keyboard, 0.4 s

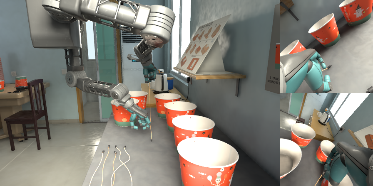R 48 185 1091, 1 100 0, 43 -1 90, 0, tips 18 39 105, 19 56 107, 7 45 63, -10 43 56. L -6 393 903, 0 100 0, -99 0 12, 12, tips 17 -28 106, 18 -65 108, 6 -44 74, -10 -41 66. Base. Camera 453, -1 21 98, 100 2 0

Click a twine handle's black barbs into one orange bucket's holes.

R> thumb -1 -1 1 index 0 -1 -1 L> d27 f20 w9 q3 x1
